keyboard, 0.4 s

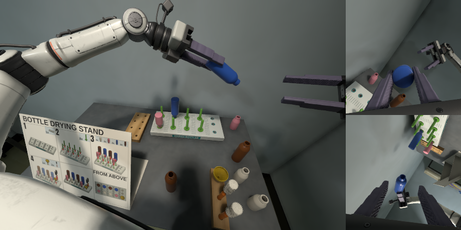R 354 206 327, -88 16 45, -36 40 -84, 69. L 138 160 409, 92 39 2, 29 -64 -72, 43. Base. Head 20 44. Camera 560, 0 70 72, 100 0 0

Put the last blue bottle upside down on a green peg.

R> d22 f73 w23 k12 e10 l4 L> d9 f40 w42 i3 j17 x10
